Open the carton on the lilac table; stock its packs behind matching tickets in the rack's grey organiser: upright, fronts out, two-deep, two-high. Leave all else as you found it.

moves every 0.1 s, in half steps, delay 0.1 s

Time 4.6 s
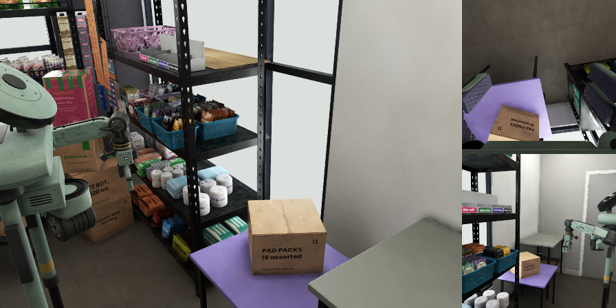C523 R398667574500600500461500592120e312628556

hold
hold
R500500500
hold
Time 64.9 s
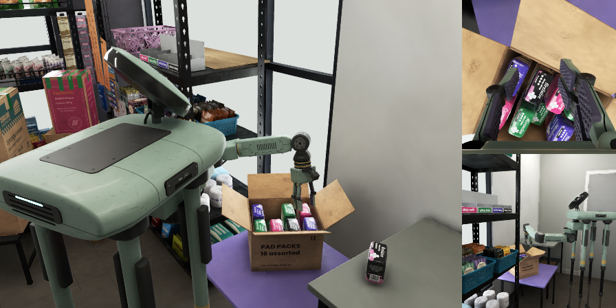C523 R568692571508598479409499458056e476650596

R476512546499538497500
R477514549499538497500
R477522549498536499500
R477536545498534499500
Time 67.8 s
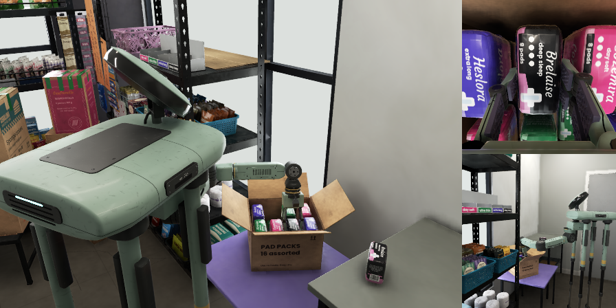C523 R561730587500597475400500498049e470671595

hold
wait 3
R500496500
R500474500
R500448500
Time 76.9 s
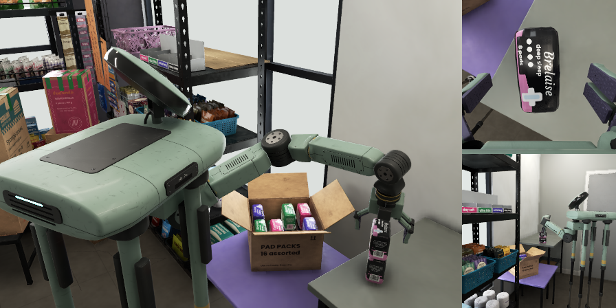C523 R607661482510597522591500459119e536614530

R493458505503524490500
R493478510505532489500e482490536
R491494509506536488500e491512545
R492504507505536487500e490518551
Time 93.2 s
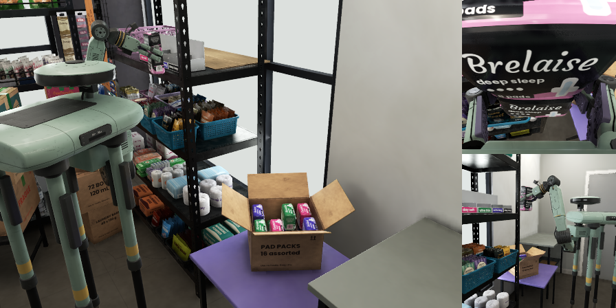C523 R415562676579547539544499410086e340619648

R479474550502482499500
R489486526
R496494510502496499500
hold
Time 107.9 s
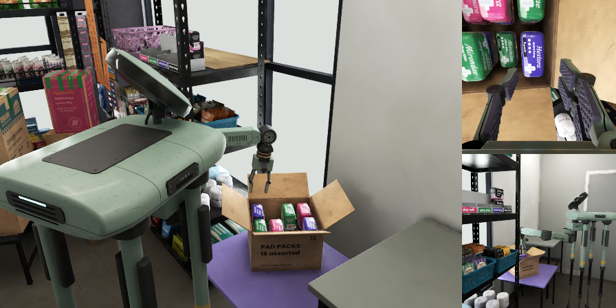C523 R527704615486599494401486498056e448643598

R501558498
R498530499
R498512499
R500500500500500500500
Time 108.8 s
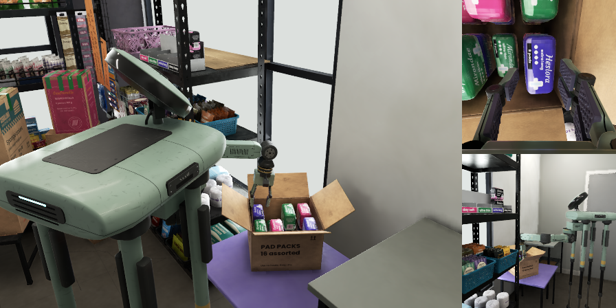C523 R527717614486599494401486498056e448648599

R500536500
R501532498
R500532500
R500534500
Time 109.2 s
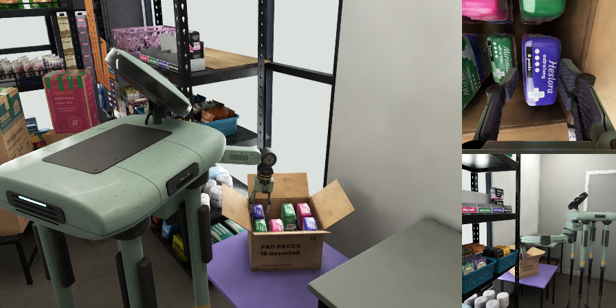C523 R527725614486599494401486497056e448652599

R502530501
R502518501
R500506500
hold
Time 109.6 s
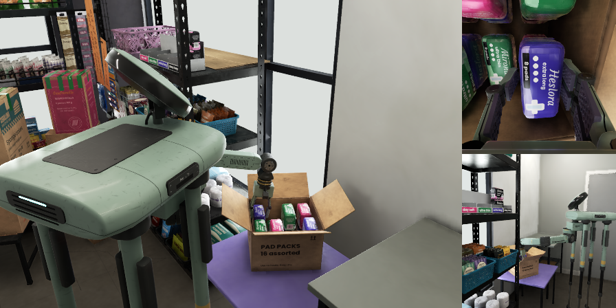C523 R527730614486599494401486497056e449654599

hold
hold
hold
hold
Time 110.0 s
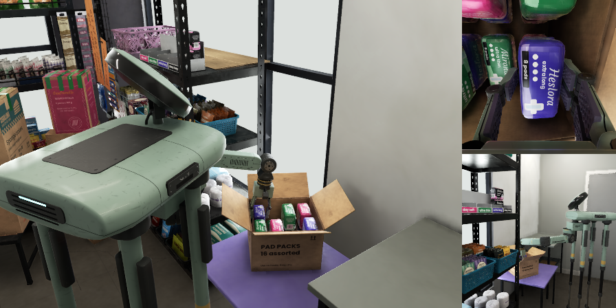C523 R527730614486599494401486497056e448655599

hold
hold
R500500500500500500488
hold
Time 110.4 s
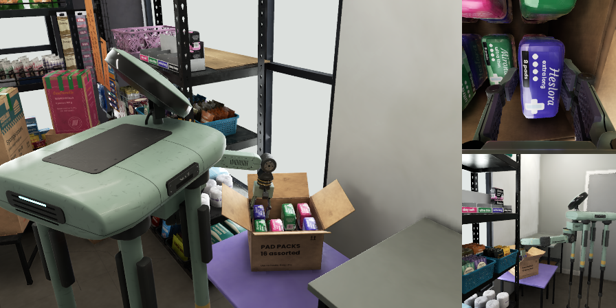C523 R527730614486599494401486497056e448654599

hold
hold
hold
hold
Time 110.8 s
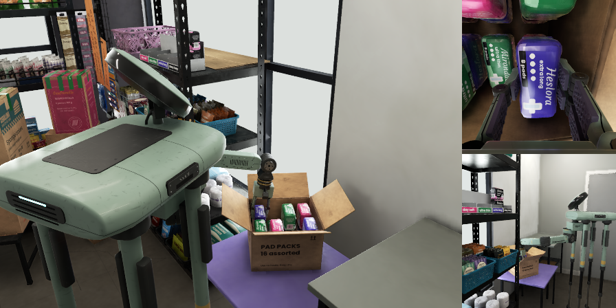C523 R527730614486599494401486497045e448654599

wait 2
R503486499
R504462500
R509436500
R511418501501500498500
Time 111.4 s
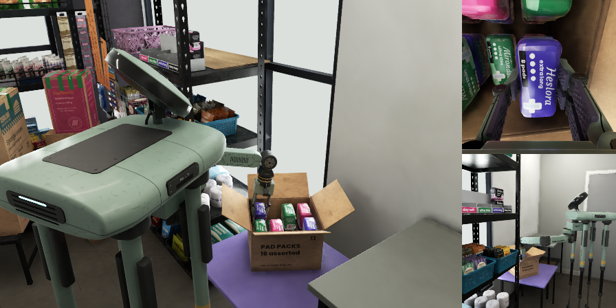C523 R528725614486599494401486497045e449653599

R513404500500500496500
R513396500500500496500
R515392501500500496500
R516390499500500496500
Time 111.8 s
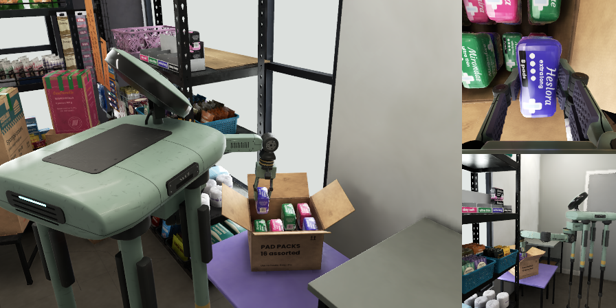C523 R531701614490599495401490497045e449640598

R521398490499494497500
R529422470499482497500
R535450453499472497500
R536474442500466500500
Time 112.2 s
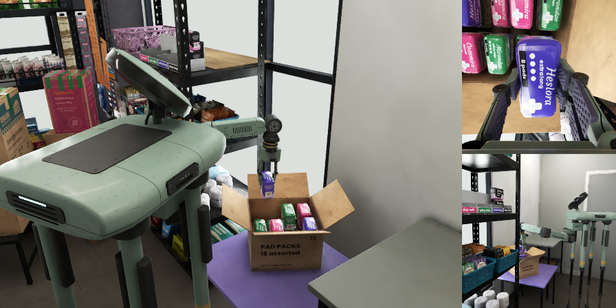C523 R536685610493600494401492489045e452633596

R537492436500462500500
R537498436500462500500
R536498438498462499500
R538498434498462499500
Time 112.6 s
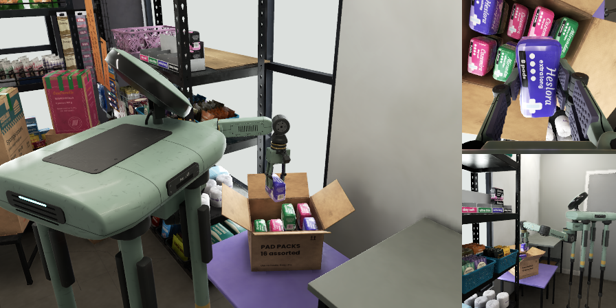C523 R544683597494600493408492462045e456629596

R537496436500462500500
R536496438500462500500
R536496438498462499500
R537498436498462499500
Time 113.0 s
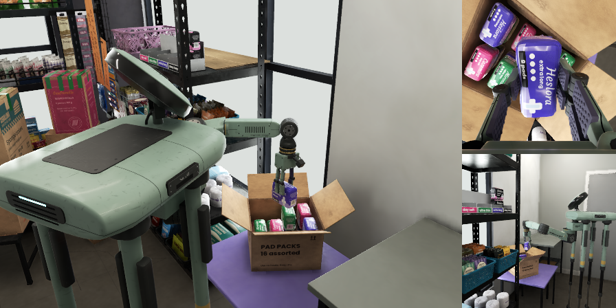C523 R552682583497600491422492438045e463626594

R536496438500462500500e534496495
R538496434500462500500e538512499
R537496436500462500500e539508498
R536498438500462500500e539498493
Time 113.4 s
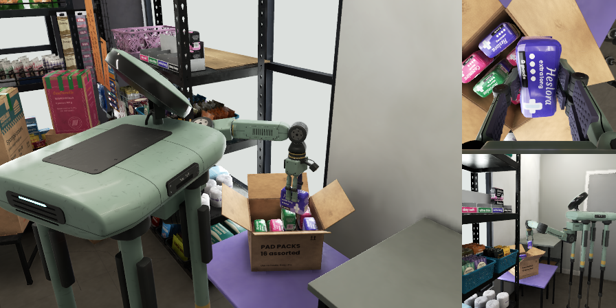C523 R561681568500600491446492417045e473625593

R536496438500462500500e541506494
R536496438498462499500e544510493
R537496436498462499500
R536496438501462498500
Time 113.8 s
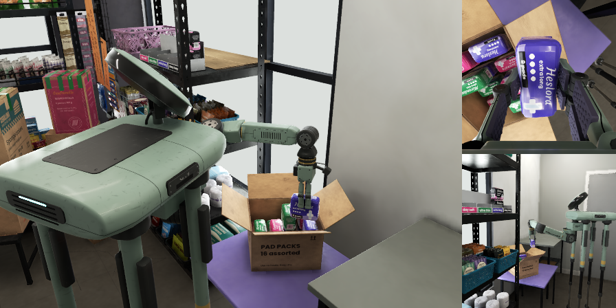C523 R568681556502600490468492406045e480626592

R537496436501462498500e550506485
R537496436500462500500e553512484
R539498437498462499500e551500479
R536496438500462500500e552502477
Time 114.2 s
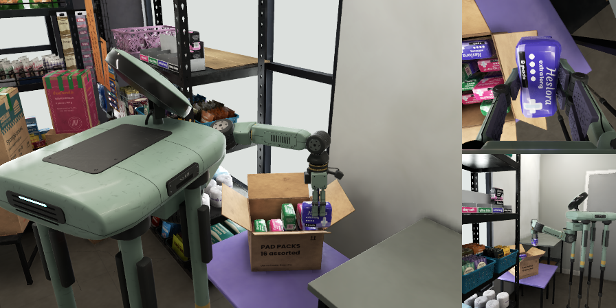C523 R576680542505600492495492400045e491626588

R535496435500462500500e557510475
R536498438498462499500e553500471
R539496437499460497500e549488465
R537494436501462498500e554502465
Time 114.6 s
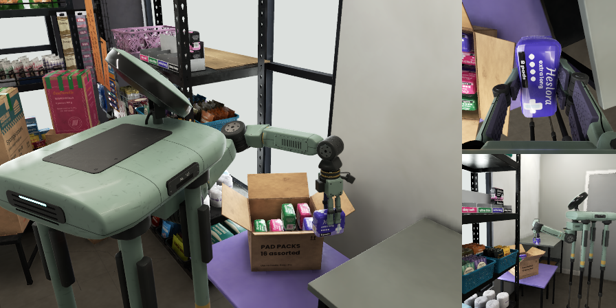C523 R584679527507600494527492404045e505625580

R537496436500462500500e557512464
R537498436500462500500e555504458
R536498438500462500500
R536496438499462497500
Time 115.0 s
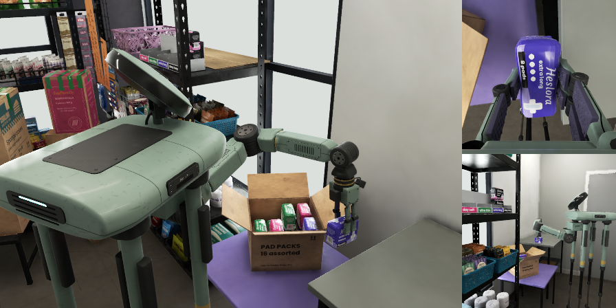C523 R592679515508600496550492414045e514626574

R536498438499462497500
R537498436500462500500e549508448
R537498436500462500500e556520443
R536502438500462500500
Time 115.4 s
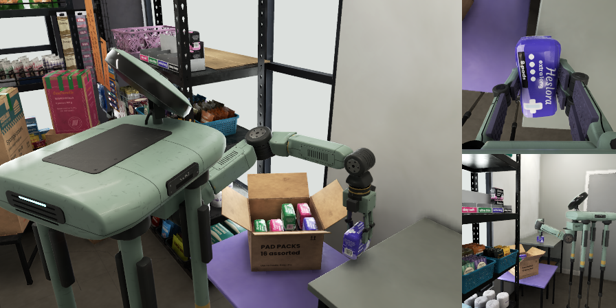C523 R599678501509600498572492431045e524625563

R534500437501462498500
R535498435501462498500
R531508448498470499500
R519530467498480499500
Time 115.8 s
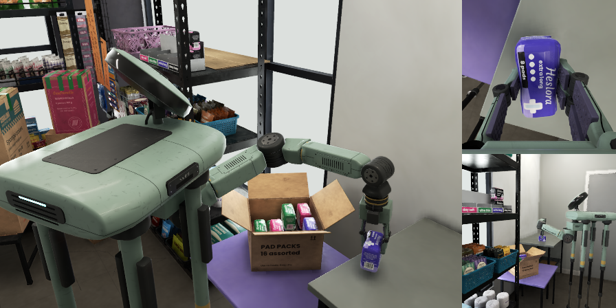C523 R608679487509600501589492455045e535626546

R511540483501488498500
R504534493501496498500
R501522498
R499510502
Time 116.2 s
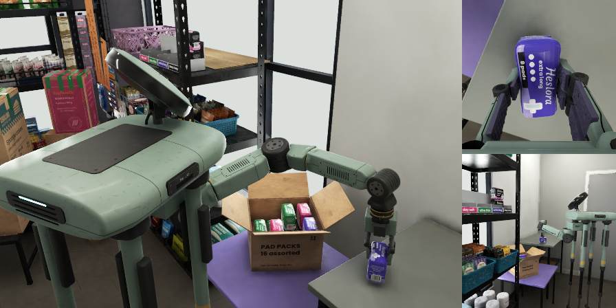C523 R609686484510600502591492460045e537628544

hold
hold
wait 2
R500502500500500500511
hold
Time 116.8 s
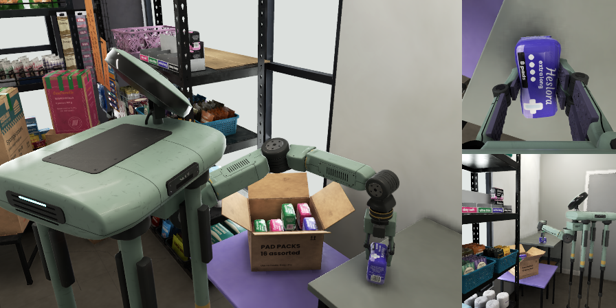C523 R609686484510600502591492460045e537629545

hold
hold
hold
hold
R500484500
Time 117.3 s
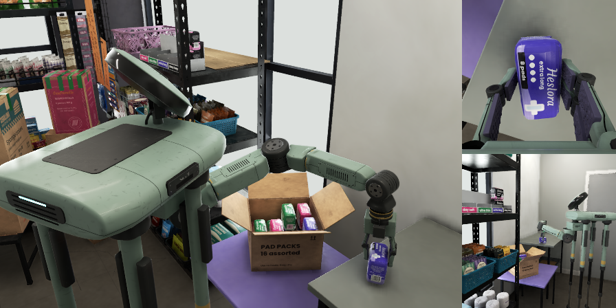C523 R609687484510600502591492460056e537629545

R500454500
R499434506500506500500
R495430518502514501500
R490452533503522499500
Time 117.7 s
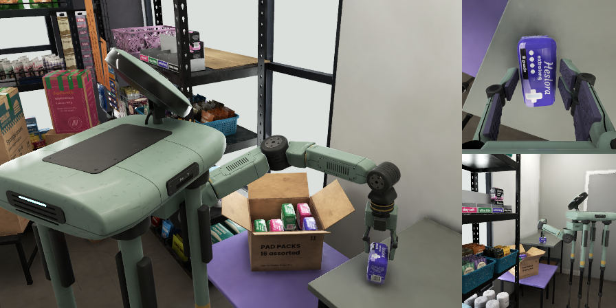C523 R609678485510599502591492458056e536625544

R487484543503530499500
R486506549504536500500
R484514548504538500500
R484512548504538500500
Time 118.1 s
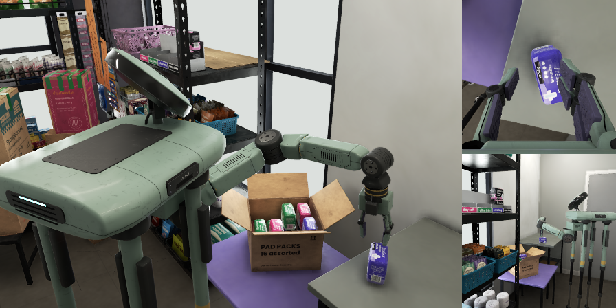C523 R606673493511599502580493440056e532623551

R484510550504538500500
R486512549504536500500
R486514549504536500500
R484512548503536499500
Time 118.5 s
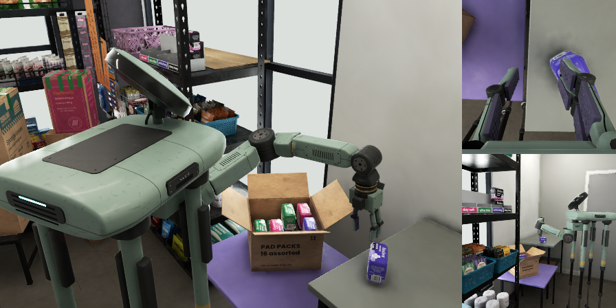C523 R603676504512599502560495420056e527625560

R484512550503538499500
R485512551505538498500
R486512549505538498500
R484512548504536500500
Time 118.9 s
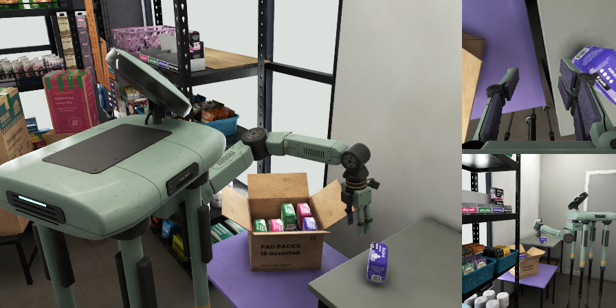C523 R600678515513599501535497407056e521628569

R484512548504536500500
R485512551504538500500
R485512551504538500500
R484512550504536500500
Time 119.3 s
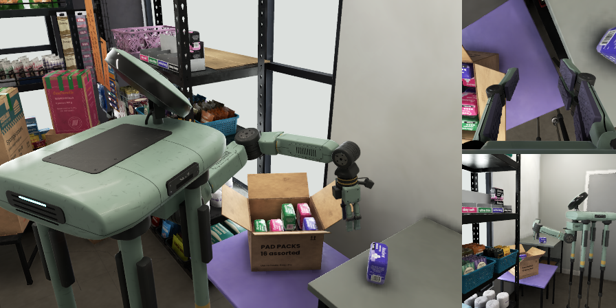C523 R597681525514599501508499400056e514631576

R484512548503536499500e469520529
R484512548503538499500e469524529
R486512549504538497500e468524528
R486512549502538496500
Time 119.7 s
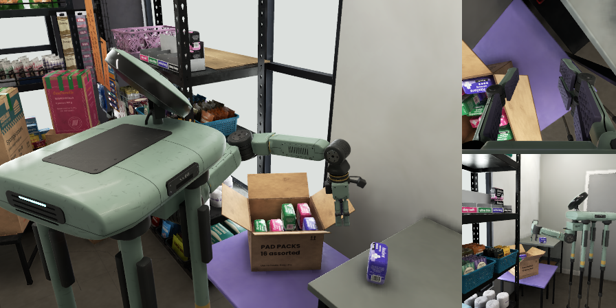C523 R593683535515599499481502402056e507635582

R484512548500536496500
R484512548500536496500
R484512548500536496500
R485512551500538496500
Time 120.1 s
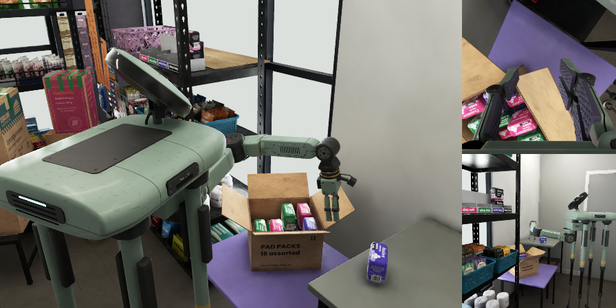C523 R590686546517598495455504411056e499640588

R486512549500538496500
R484512548502538496500
R484512548501536498500
R484510548499536497500
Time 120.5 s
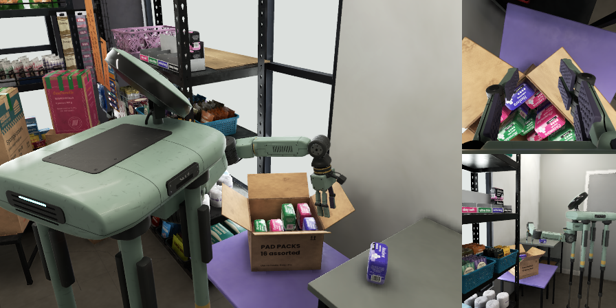C523 R586689558519598490429506429056e490646593

R484512550500538496500
R484512548500536496500
R485512546500536496500
R487512547500538496500
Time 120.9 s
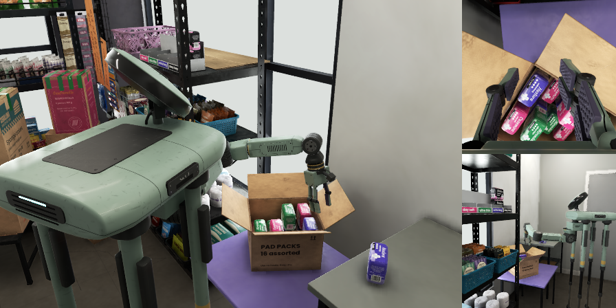C523 R583691567518597485415508448056e486649595

R485512551500538496500
R484512548500536496500
R484512550502538496500
R484516548502538496500
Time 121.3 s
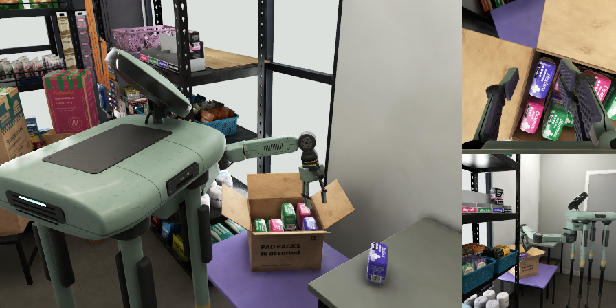C523 R580694579516597479403511477056e481654597

R485526546500536496500
R490550537499528497500
R495580522501516498500
R501588507
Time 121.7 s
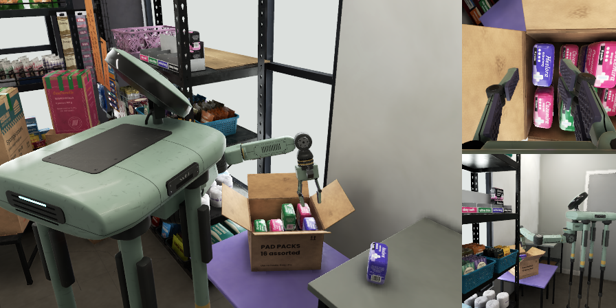C523 R577700587513596476401514499056e480658597

R502570501
R503544499500500500500
R500522500
hold
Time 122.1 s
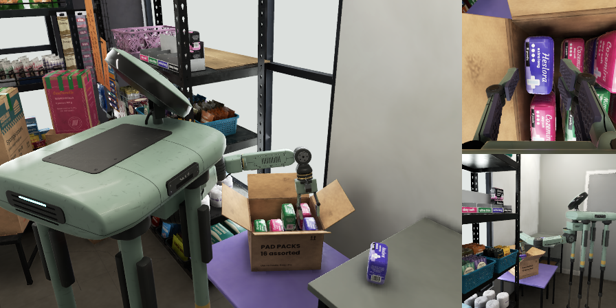C523 R577715588513596476401514502056e480665596

R500498500
hold
hold
R503518499
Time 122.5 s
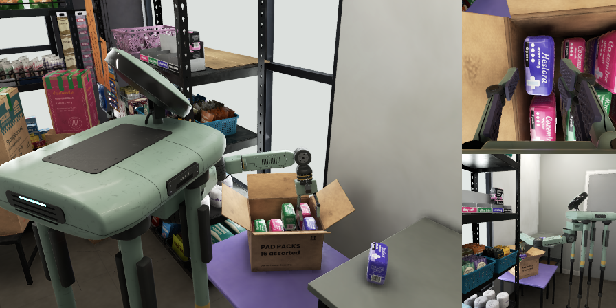C523 R577715588513596476401514502056e480665596

R504536500
R503542499
R502538501
R502534501
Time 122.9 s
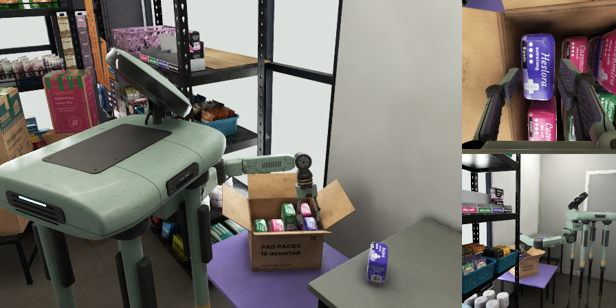C523 R578721588513596476401514501055e480668596

R500534500
R501538498
R501532498
R500520500
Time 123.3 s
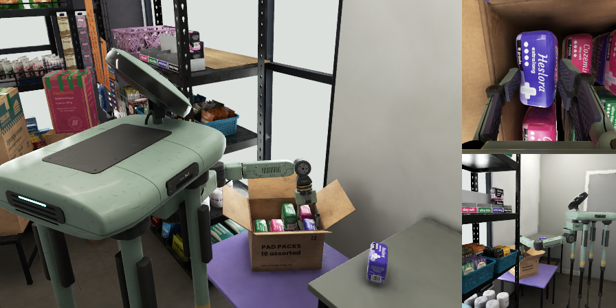C523 R578728588513596476401514501055e479671596

R500512500
hold
hold
hold
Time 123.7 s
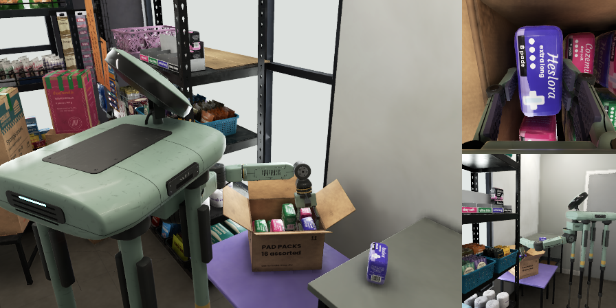C523 R578731588513596476401514501056e480673595

hold
hold
hold
hold
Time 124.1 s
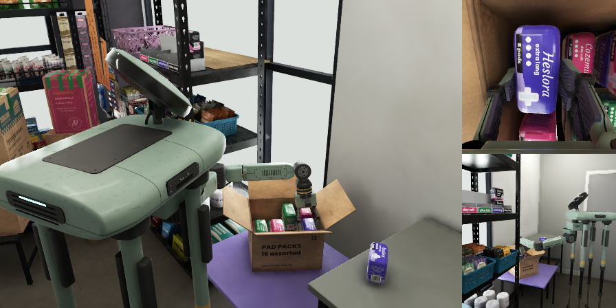C523 R578731588513596476401514501056e480673595

hold
hold
hold
R500500500500498500488
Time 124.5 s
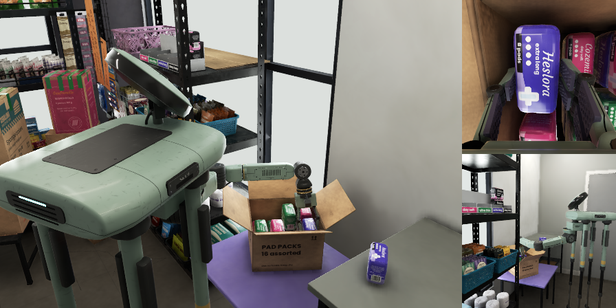C523 R578731588513596476401514501056e480673595

hold
hold
R500500500
hold
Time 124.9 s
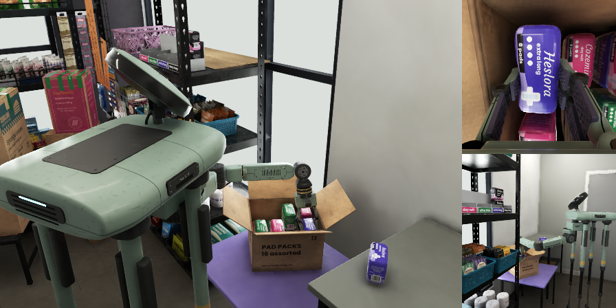C523 R578731588513596476401514500045e480673595

hold
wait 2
R498486499
R496460500e498486504
R490434502e495474506
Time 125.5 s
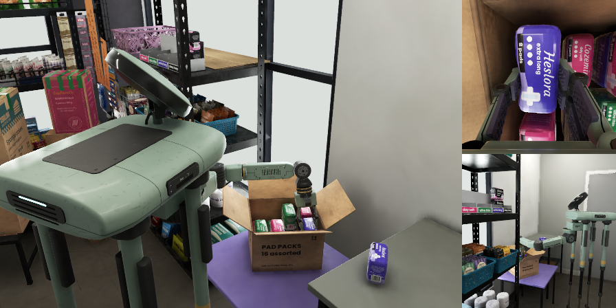C523 R578729588513596476401514501045e479672595

R489418503501500503500e499462506
R488404505
R487394504500502504500
R483390507499500506500
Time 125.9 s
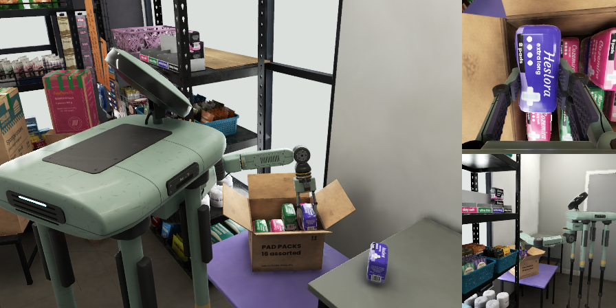C523 R575710589512596477401513501045e478665597

R486386506499500506500
R491398495500494504500
R499416479498482504500
R506440462498470504500
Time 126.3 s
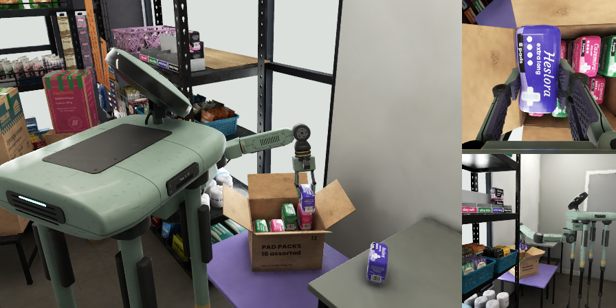C523 R573685588510597477401509495045e480649597

R514464451499464502500
R518480446500462500500
R520484447500462500500
R519482449500462500500
